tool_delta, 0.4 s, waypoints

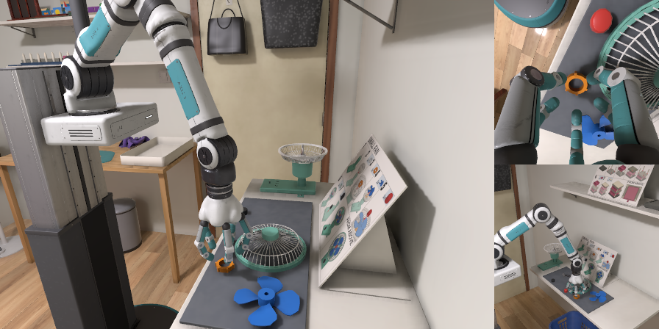R -72 444 641, 0 100 0, 80 0 -60, 58, tips 0 -37 146, 35 -12 146, 22 30 146, -21 30 146, -35 -11 146. Base. Camera 1405, -1 33 94, 100 3 0

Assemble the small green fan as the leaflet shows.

R500500502500500501500t500500500i499500500m500499500r501499500l500500500
